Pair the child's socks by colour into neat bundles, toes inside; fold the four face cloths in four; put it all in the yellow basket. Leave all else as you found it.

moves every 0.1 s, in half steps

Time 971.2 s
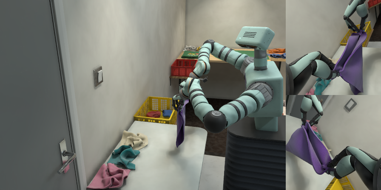C521 R558656634491600499401491492000t510525604i517536603m506539606e610596705 L544659592506599514574505433000t512467605i518455606m503458605e570631498

Li499495501
Li499495501
Li500495501
Li500495501
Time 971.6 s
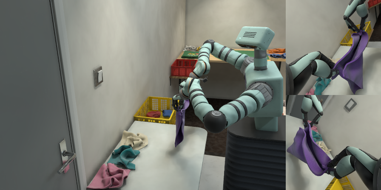C521 R558656634491600499401491492000t510525604i517536603m506539606e610596705 L544659592506599514574505433000t514462604i517448608m503456606e570631498

Li501495501
Li501495501
Li500495500
Li500495500
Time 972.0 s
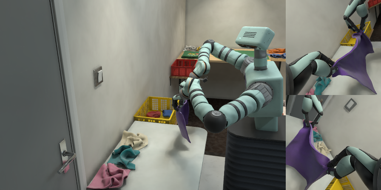C521 R558656634491600499401491492000t510525604i517536603m506539606e610596705 L544659592506599514574505433000t517456601i517441609m503457605e570631498

Li500495500
Li500495500
Li500495500
Li500495500
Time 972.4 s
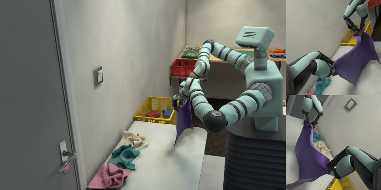C521 R558656634491600499401491492000t510525604i517536603m506539606e610596705 L544659592506599514574505433000t517453600i517438609m503458605e570631498

Li501495500
Li501495500
Li501495500
Li500495499
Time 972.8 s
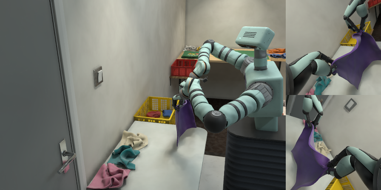C521 R558656634491600499401491492000t510525604i517536603m506539606e610596705 L544659592506599514574505433000t518449598i518432609m503461604e570631498

Li500495500
Li500495499
hold
Li500497499
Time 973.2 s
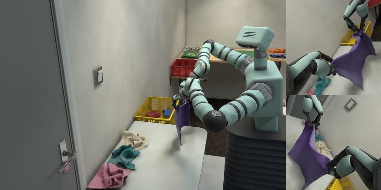C521 R558656634491600499401491492000t510525604i517536603m506539606e610596705 L544659592506599514574505433000t518448597i518427608m503462603e570631498

Li500501500
Li500503500
Li500504500
hold
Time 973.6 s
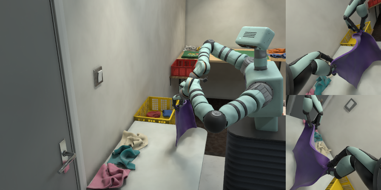C521 R558656634491600499401491492000t510525604i517536603m506539606e610596705 L544659592506599514574505433000t518448597i518430608m503462603e570631498

Li500503500
hold
hold
hold
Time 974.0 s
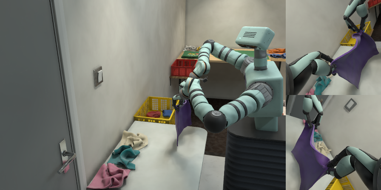C521 R558656634491600499401491492000t510525604i517536603m506539606e610596705 L544659592506599514574505433000t518448597i518432608m503462603e570631498

hold
hold
hold
hold
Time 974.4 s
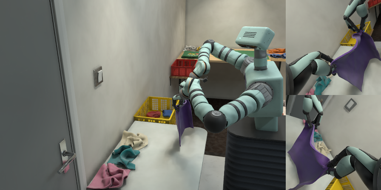C521 R558656634491600499401491492000t510525604i517536603m506539606e610596705 L544659592506599514574505433000t518448597i518432608m503462603e570631498

hold
hold
hold
hold
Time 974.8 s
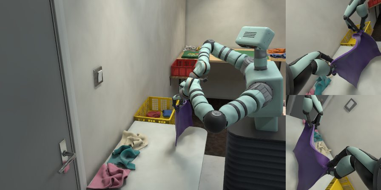C521 R558656634491600499401491492000t510525604i517536603m506539606e610596705 L544659592506599514574505433000t518448597i518432608m503462603e570631498

hold
hold
hold
hold
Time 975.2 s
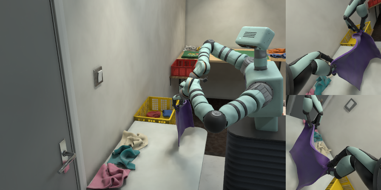C521 R558656634491600499401491492000t510525604i517536603m506539606e610596705 L544659592506599514574505433000t518448597i518432608m503462603e570631498

hold
hold
hold
hold
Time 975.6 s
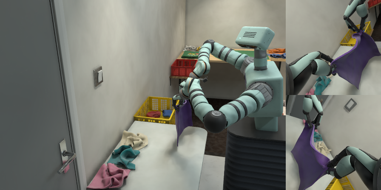C521 R558656634491600499401491492000t510525604i517536603m506539606e610596705 L544659592506599514574505433000t518448597i518432608m503462603e570631498

hold
hold
hold
hold
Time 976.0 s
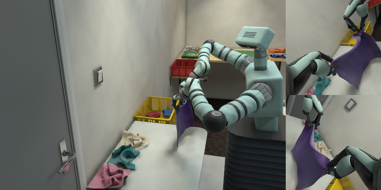C521 R558656634491600499401491492000t510525604i517536603m506539606e610596705 L544659592506599514574505433000t518448597i518432608m503462603e570631498

hold
hold
hold
hold
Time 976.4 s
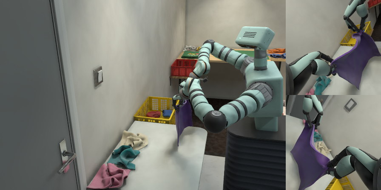C521 R558656634491600499401491492000t510525604i517536603m506539606e610596705 L544659592506599514574505433000t518448597i518432608m503462603e570631498

hold
hold
hold
hold
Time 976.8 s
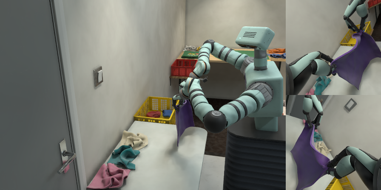C521 R558656634491600499401491492000t510525604i517536603m506539606e610596705 L544659592506599514574505433000t518448597i518432608m503462603e570631498

hold
hold
hold
hold
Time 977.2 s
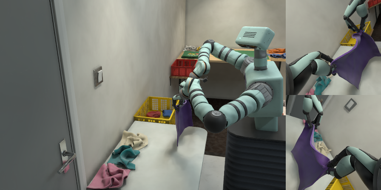C521 R558656634491600499401491492000t510525604i517536603m506539606e610596705 L544659592506599514574505433000t518448597i518432608m503462603e570631498

hold
hold
hold
hold
